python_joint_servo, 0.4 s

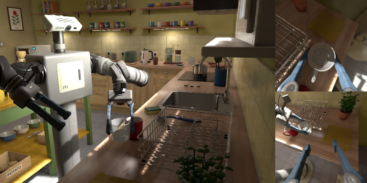R joints 71 92 -57 117 -88 66 -35, 502 -378 220, 56 47 -68, 64 -77 0, 83. L joints 79 5 -72 87 -143 89 -2, 582 -177 125, 33 -45 -83, -80 -60 0, 77. Camera 1104 -815 492, -55 80 -25, 83 56 -1
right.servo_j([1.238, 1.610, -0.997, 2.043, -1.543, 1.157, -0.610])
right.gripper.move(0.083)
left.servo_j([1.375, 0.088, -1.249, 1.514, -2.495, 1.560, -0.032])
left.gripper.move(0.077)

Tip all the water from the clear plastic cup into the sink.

right.servo_j([1.238, 1.610, -0.997, 2.043, -1.545, 1.158, -0.609])
left.servo_j([1.493, 0.250, -1.198, 1.712, -2.503, 1.756, 0.094])
left.gripper.move(0.074)
